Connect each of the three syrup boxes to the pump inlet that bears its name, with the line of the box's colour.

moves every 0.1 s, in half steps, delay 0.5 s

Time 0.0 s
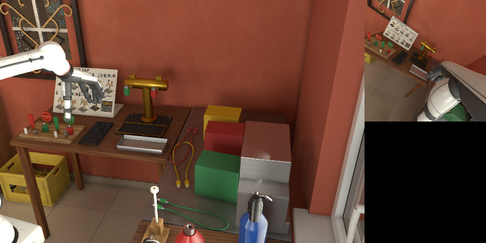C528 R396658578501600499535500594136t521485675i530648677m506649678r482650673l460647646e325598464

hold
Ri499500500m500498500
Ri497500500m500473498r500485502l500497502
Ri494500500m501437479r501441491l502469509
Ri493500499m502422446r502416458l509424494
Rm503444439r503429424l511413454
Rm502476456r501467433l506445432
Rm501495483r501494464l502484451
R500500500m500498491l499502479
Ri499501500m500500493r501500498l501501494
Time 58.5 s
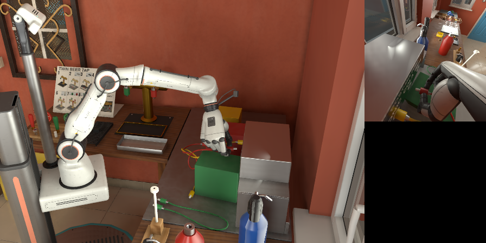C528 R546717585541590511476523406003t526548654i526581656m509564589r486561579l469559572e421635599

R511500496500504502500m500500502r500501501l501500501
R517502495500506502500
R519500493500506500500t501517492i503484491m500499502r500500501l501499502
R517500493500506500500t501520490i504481489m500499501r500499501
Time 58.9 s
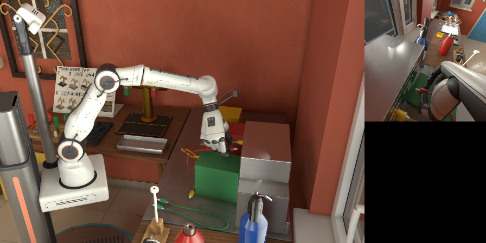C528 R546717584542590511476522405004t526548655i526581657m509565587r485562578l468560571e421635599

R515498494t502523488i505478487m500499501
R511502498t502526486i505475485
R505504497
R505502495
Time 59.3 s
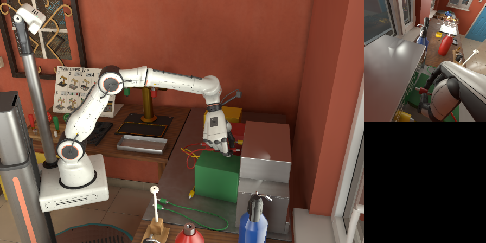C528 R548717584541591509473522406004t525548653i525582658m509565587r486562578l468561571e425637600

R507496497t504528484i506472482
R506490499t504531482i506470480
R506486501
R506488501
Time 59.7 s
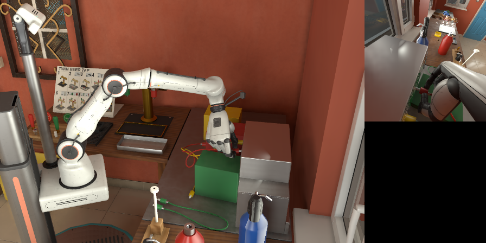C528 R551718583541591508470522407003t525549653i525582658m509564588r486561579l468560572e428640600

R507496497t506530482
R507500497
R507498497
hold
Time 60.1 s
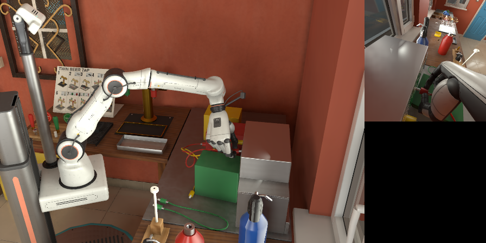C528 R552718583541591508470522407002t523549654i525582658m509564589r486561579l468560572e429640600

hold
R498496500
R490498500
R490498500
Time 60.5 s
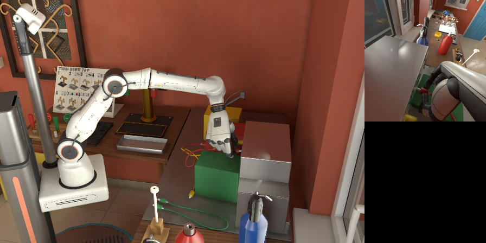C528 R552718583541591508470522407002t523549654i525582657m509564589r486561579l468560572e429640600

Rt505529482i506472481
Rt504525486i505475485m500501498r499501498l500501499
Rt503521488i504479488m500501497r499501497l500501498
Rt503517491i503483491m500501497l500501498
Rt502514492i502486492m500500499r500501499l501500500
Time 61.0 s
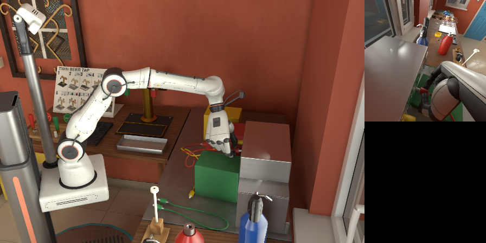C528 R551718583541591508471522407002t524549654i526581657m509564589r486561579l468560572e428639600

Rt502514493m500500501r500500501
hold
R496498501m500499502r500499501l501499502
hold
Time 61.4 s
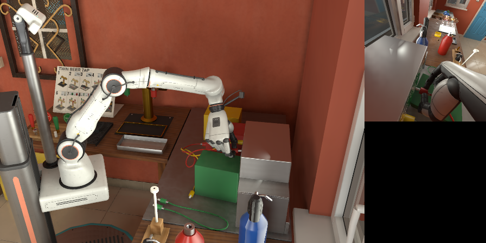C528 R551718583541591508471522407003t525549654i527581658m509565586r485562577l468561570e427639600

hold
hold
R498498498500486498500
R499498494500474498500
R503496492500480498500t502517492i503484491m500500501
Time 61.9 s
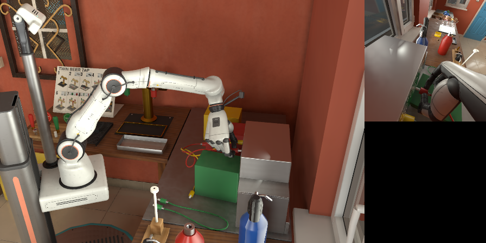C528 R550718583541591508471522407003t525548654i526581657m509565587r485562578l468560571e427639600

R507498495t503520490i504481489
R507504497l501500500
R503506496t503515493i503485492m500501499r500501500
R502498498t503518492i503483491
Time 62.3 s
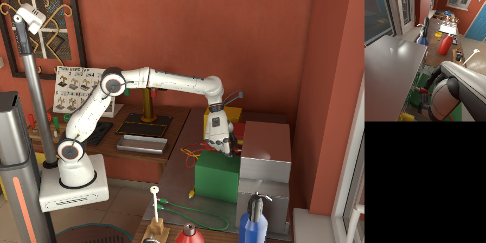C528 R550718583541591510474522406003t525548654i526581657m509564588r486561579l468560572e426638599

R504492501t504521489i504480488m501500500
R504486501t504524488i505477486m500499501
R504486501t505527486i506474484
R506492499t506530484i506472481
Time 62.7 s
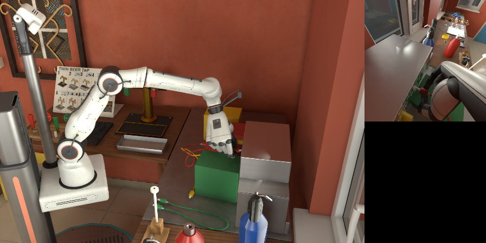C528 R551718583541590514483522404003t524548654i526581657m509564589r486561579l468560572e424637598

R505500497t506531482i507471480
hold
R505498497
hold
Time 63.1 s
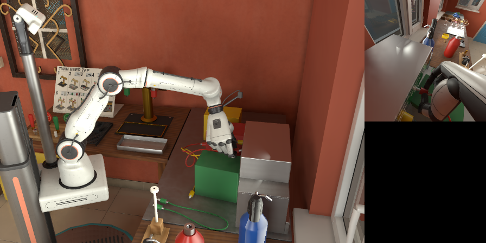C528 R552718583541590514483522404003t524548654i526581657m510564588r486562579l468560572e425637598

hold
R496498499
R488498500498500498500
R488498500499498494500
